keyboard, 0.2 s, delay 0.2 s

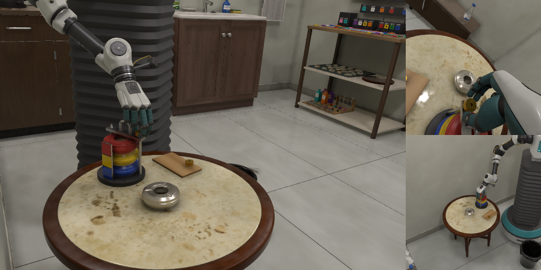R -153 373 915, 0 100 -1, 59 0 -81, 27, tips 15 26 124, 24 68 125, 6 68 125, -10 40 66, -22 39 59. Base. Camera 1030, 2 38 93, 100 -6 0

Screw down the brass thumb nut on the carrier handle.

> e7 x9 thumb 1 -3 0 index 0 -3 1 middle 0 -2 0
